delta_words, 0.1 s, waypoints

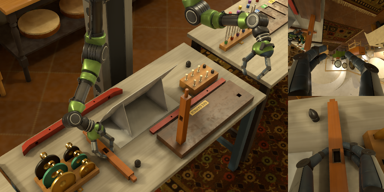R -159 1560 1115, 46 74 -49, -73 0 -68, 28, tips 0 -22 144, 12 23 146, -12 23 146. L 476 1187 1266, -39 63 -67, 84 -5 -54, 46, tips 0 32 146, 12 -31 147, -12 -31 147. Base. Camera 1587, 1 72 69, 100 -1 0

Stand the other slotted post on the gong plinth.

R left 1 up 28 tipaway 0 close 15t500523491i500481493m500481493 L right 0 cw 1 close 1t500500500i500500500m500500500 B500500500
